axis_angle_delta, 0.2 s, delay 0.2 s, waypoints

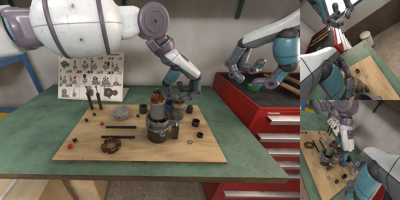R 570 -239 297, 0 0 -100, 84 53 0, 7, tips 24 39 134, 26 78 136, 9 54 93. L 652 -91 198, 1 7 -100, -7 99 7, 0, tips 24 -44 133, 27 -72 135, 9 -54 91. Base. Camera 257 2 436, 86 2 -52, 2 -100 0

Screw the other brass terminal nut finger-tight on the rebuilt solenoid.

right position: 0.0 0.0 0.0; rotation: -0.24 0.29 0.93 0.3; gripper: 0.7; thumb: 0.0 0.0 0.0; index: 0.0 0.0 0.0; middle: 0.0 0.0 0.0
left position: 0.0 -0.2 -0.2; rotation: 0.00 0.09 -1.00 22.6; gripper: 0.0; thumb: 0.1 -0.7 -0.4; index: 0.1 0.8 -0.4; middle: 0.0 0.0 -0.4
base: 0.0 0.0 0.0
